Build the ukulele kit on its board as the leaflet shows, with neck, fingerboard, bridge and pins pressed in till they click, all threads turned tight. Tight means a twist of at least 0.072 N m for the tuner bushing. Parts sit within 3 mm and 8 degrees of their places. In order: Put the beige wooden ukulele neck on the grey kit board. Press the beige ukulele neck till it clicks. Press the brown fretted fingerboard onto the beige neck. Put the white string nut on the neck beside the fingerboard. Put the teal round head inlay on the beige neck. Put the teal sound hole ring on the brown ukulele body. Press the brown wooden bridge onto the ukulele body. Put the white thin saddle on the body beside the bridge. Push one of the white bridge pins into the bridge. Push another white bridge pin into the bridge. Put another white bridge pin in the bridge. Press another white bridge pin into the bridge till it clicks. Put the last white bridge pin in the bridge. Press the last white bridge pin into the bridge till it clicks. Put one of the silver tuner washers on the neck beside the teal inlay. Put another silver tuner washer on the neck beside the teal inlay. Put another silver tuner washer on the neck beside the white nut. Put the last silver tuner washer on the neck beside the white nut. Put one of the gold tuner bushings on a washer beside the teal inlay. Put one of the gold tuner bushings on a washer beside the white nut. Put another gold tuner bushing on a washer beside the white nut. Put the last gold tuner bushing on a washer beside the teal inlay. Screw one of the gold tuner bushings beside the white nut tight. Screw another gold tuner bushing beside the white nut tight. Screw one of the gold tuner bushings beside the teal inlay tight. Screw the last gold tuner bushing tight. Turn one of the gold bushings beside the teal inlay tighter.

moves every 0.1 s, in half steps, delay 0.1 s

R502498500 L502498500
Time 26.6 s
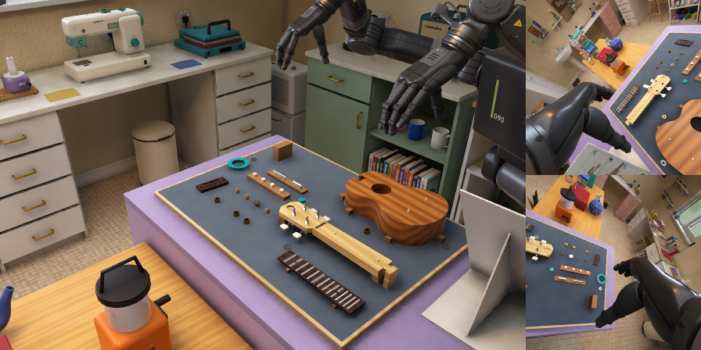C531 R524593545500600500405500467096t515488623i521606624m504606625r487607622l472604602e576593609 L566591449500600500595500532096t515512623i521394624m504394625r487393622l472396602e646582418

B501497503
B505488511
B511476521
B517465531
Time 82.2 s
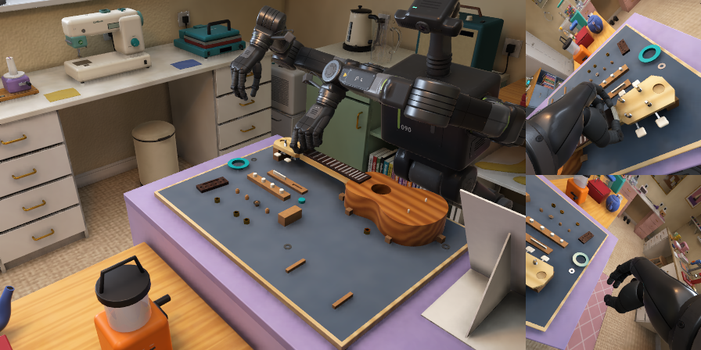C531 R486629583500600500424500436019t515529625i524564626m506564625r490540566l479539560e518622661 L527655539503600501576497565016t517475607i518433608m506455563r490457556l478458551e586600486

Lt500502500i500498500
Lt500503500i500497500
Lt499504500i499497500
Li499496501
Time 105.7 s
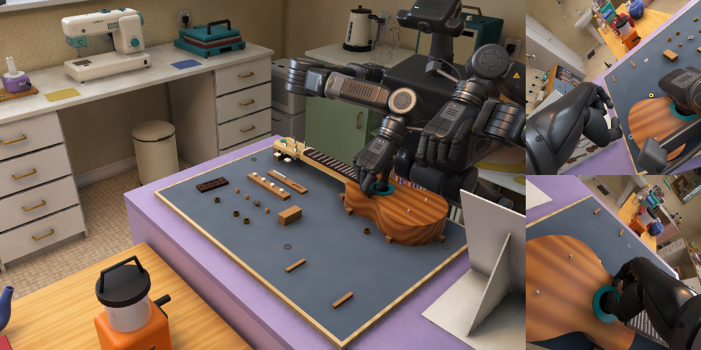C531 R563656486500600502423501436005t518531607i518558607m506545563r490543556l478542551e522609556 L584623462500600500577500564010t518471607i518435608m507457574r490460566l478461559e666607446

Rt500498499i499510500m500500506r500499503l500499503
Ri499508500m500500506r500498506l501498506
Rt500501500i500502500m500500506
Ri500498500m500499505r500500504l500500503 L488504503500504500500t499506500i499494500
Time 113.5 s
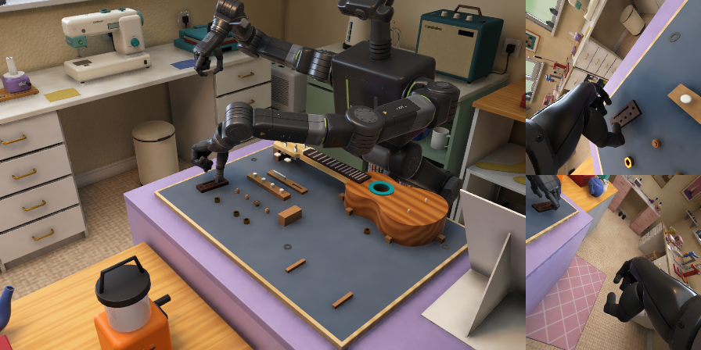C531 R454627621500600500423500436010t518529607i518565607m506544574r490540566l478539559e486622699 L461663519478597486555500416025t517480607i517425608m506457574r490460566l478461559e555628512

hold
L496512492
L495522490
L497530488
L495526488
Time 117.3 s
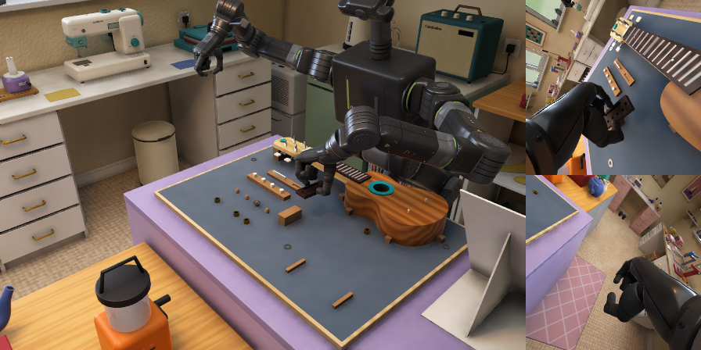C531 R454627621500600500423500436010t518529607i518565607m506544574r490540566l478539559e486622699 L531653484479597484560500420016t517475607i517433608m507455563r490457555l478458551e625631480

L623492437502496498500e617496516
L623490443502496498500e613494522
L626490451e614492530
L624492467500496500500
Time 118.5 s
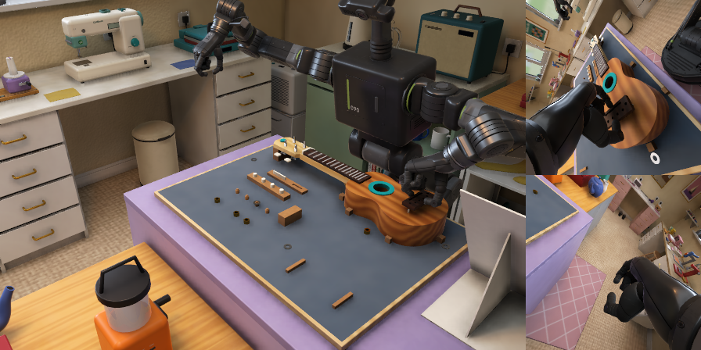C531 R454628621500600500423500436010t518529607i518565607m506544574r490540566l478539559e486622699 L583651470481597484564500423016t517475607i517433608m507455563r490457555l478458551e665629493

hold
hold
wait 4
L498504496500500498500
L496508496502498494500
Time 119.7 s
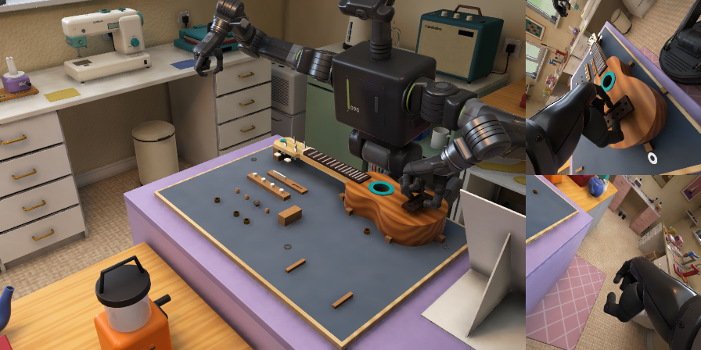C531 R454628621500600500423500436010t518529607i518565607m506544574r490540566l478539559e486622699 L583652470484597484565498424016t517475607i517433608m507455563r490457555l478458551e663629492

L498506498
L498506498
L498506496
L498506496
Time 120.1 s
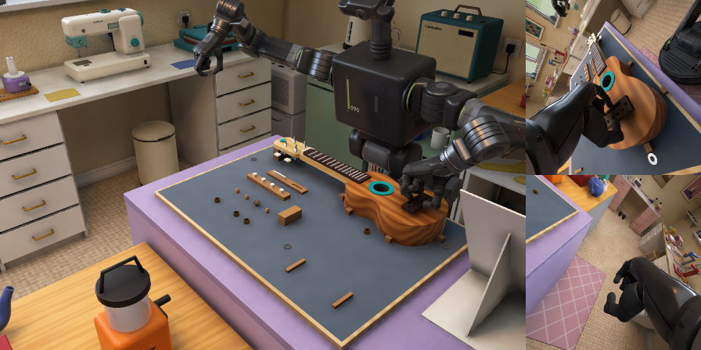C531 R454628621500600500423500436010t518529607i518565607m506544574r490540566l478539559e486622699 L583653470484597484565498424016t517475607i517433608m507455563r490457555l478458551e663629492

L498506496
L498508496
L500508496
L500508496
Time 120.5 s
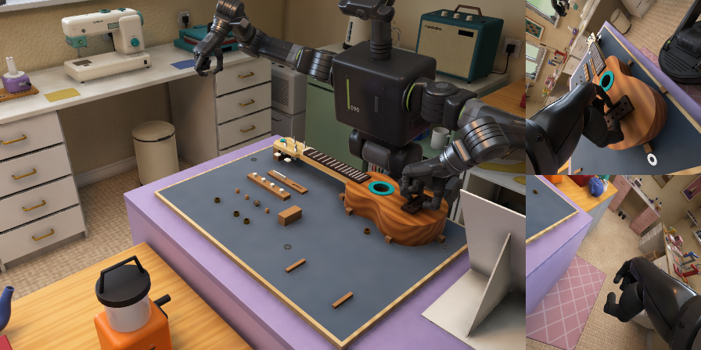C531 R454628621500600500423500436010t518529607i518565607m506544574r490540566l478539559e486622699 L583654470484597484565498424016t517475607i517433608m507455563r490457555l478458551e663629492

hold
hold
hold
L498506496t501481491i504518490r500500501
L498510496t502477489i505522487
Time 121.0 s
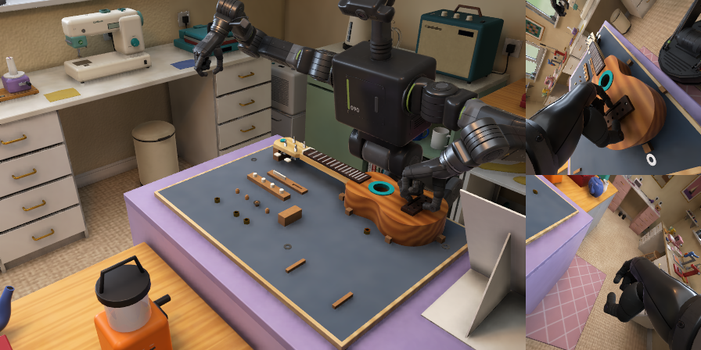C531 R454628621500600500423500436010t518529607i518565607m506544574r490540566l478539559e486622699 L583654470484597484565498424016t517475607i517433608m507455563r490457555l478458551e664629492

L500514496t502476488i504523487
L500518498
L500520496r500500499
L498524496
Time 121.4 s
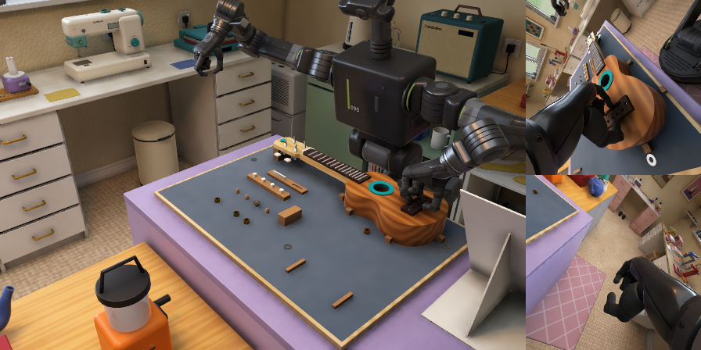C531 R454628622500600500423500436010t518529607i518565607m506544574r490540566l478539559e486622699 L583655470483597484565498424016t517475607i518433608m507455563r490457556l478458551e664629492

L498528496
L498530496
L498534496
L498538496
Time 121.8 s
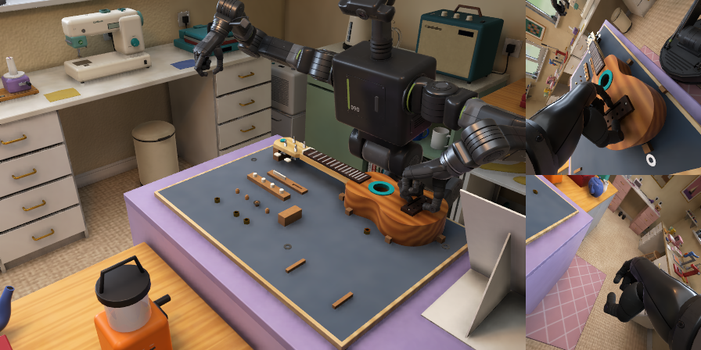C531 R454628622500600500423500436010t518529607i518565607m506544574r490540566l478539559e486622699 L583655470483597484565499424016t517475606i518433607m507455563r490457556l478458551e664629492

L498540496
R498502494 L498504494502500498500
L498504496
hold
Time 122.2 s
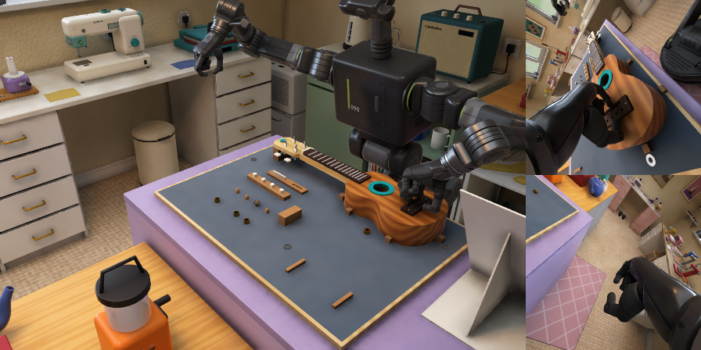C531 R454628621500600500423500436010t518529607i518565607m506544574r490540566l478539559e486622699 L583655470483597484565499424016t517475607i518433608m507455563r490457556l478458551e664630492

hold
hold
R500502498
L500502498500500500500
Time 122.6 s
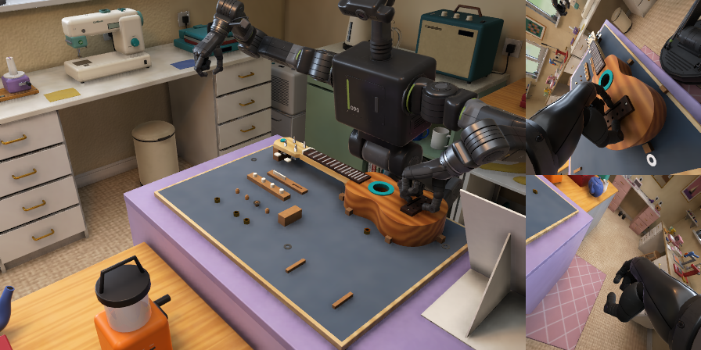C531 R454628621500600500423500436010t518529607i518565607m506544574r490540566l478539559e486622700 L583655470483597484565499424016t517475607i518433608m507455563r490457556l478458551e664629492

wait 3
Lt502480491i503519489
L500506498t501492497i501508497
L500506498502502498500t500501500i499500500
Li499499500
Lt500502500i500498500
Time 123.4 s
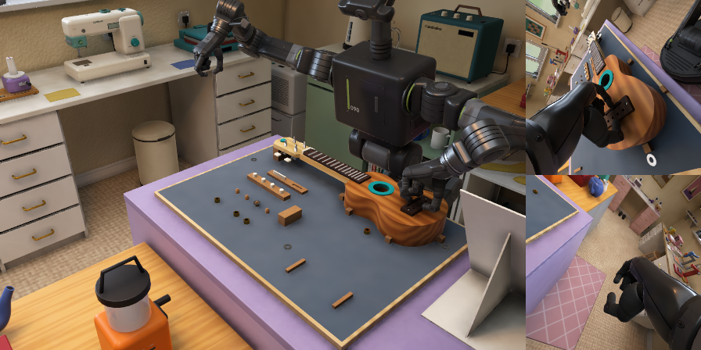C531 R454628621500600500423500436010t518529607i518565607m506544574r490540566l478539559e486622700 L583655470484597484565499424016t517475607i518433608m507455563r490457556l478458551e664630492

L500506496t500503500i500497500
Lt500504500i500496500
hold
Lt500500499m500501505r500502504l500502504
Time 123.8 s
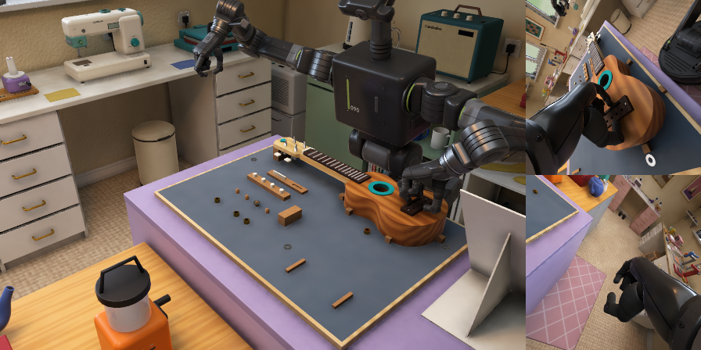C531 R454628621500600500423500436010t518529607i518565607m506544574r490540566l478539559e486622699 L583655470484597485565499424021t517478607i518430609m507455563r490457556l478458551e664630492

Li499500499m500500506l500501503
L498500496m500500506r500502507l501502506
L494490500500496500500t500499500m500500506r500500504l501500503
L484478507500490500500m500501505r500500504l500500503
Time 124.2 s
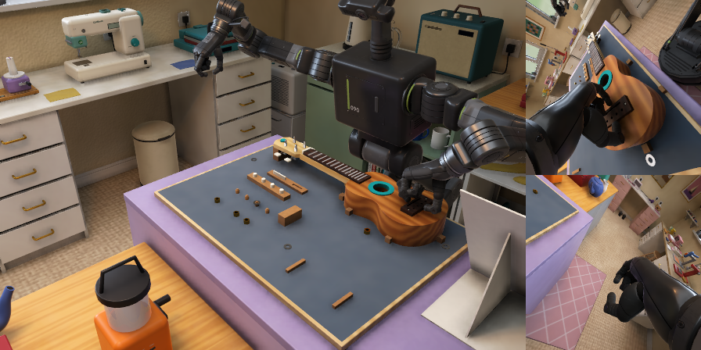C531 R454628621500600500423500436010t518529607i518565607m506544574r490540566l478539559e486622700 L583655470484597485565499424022t517479606i517428608m507456569r490459562l478460556e664630492

L457476528502476498500r500500502l500500502
L428486548506460496500t500498500i500502500m500500502r500501503l500501503
L405498565508446496500t501493500i501508500
L396504572508438496500t500494500i500502500
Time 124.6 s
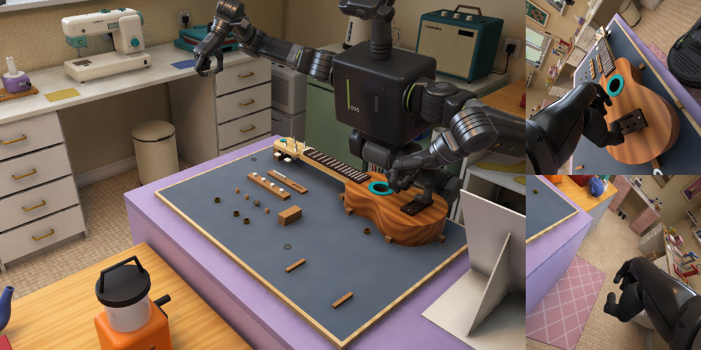C531 R454628621500600500423500436010t518529607i518565607m506544574r490540566l478539559e486622700 L574651477489598484578499438019t517477606i517430608m507457574r490460565l478461559e659630489

L392506576508434498500t500492498i501507497m500500498r500500499l501500499
L390506576510434497500t500500499i500503500m499500500r500500501l501500500
L390508576510434499500t500500501i500504501e416492470
L392508576510434501500t500500501i500502501m500500501r500500501e398484473
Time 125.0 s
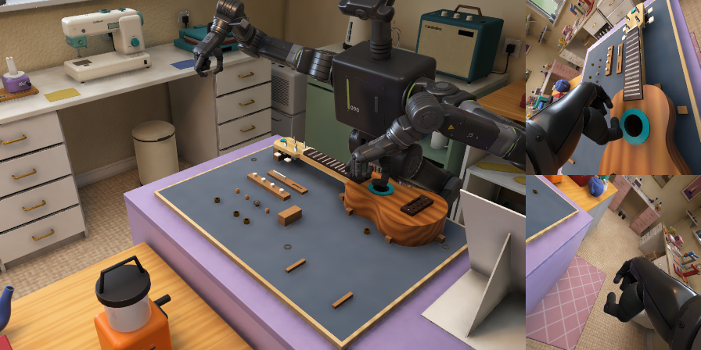C531 R454628621500600500423500436010t518529607i518565607m506544574r490540566l478539559e486622699 L553651492499599487597498477010t517471605i518436607m506457573r490460566l479461559e644630483

L392506576508434502500t500497500i500502500
L394506576508434504500i500503499
L392508574508432504500t501490496i502511495m500500498r500500497l500500498
L394510574510432505500t500499500i500501500m500500501r500500499l499500500
